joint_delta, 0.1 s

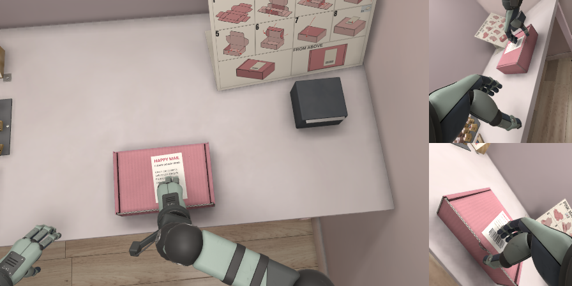R joints 90 14 95 84 76 34 -32, 574 -14 892, 0 1 -100, 100 10 0, 50, tips 12 8 105, 17 71 105, 4 71 105, -11 71 102. L joints 142 67 30 121 29 2 -73, 485 254 930, 12 -8 -99, -84 53 -14, 70, tips 12 2 104, 18 -80 105, 3 -81 105, -11 -81 102. Torso joints 687. Base. Camera 465 -103 1785, 26 -3 -97, -9 -100 1

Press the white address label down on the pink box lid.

R512476469399431461420499i500500500m500500500r500500500 L502500500501502499501499t500500500i500500500m500500500r500500500 T499 B500500500
